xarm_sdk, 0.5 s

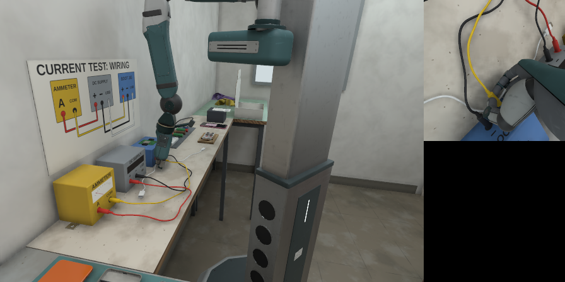R 315 247 17, 57 -26 -78, -50 65 -58, 1, tips 18 34 106, 19 56 108, 7 45 65. Base. Camera -465 681 412, 71 -62 -33, -65 -76 4
arm.set_servo_cartesian([315.4, 247.1, 17.1, -143.4, 14.0, -132.3])
arm.set_gripper_position(6)
arm.move_thumb(17.7, 34.4, 106.4)
arm.move_index(19.0, 55.6, 107.6)
arm.move_middle(6.6, 44.6, 64.7)
base.move(0.0, 0.0, 0.0)

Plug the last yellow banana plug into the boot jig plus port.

arm.set_servo_cartesian([319.1, 254.2, 21.6, -142.4, 18.2, -128.3])
arm.set_gripper_position(0)
arm.move_thumb(19.4, 52.0, 96.2)
arm.move_index(22.0, 38.6, 94.7)
arm.move_middle(6.6, 44.6, 63.8)
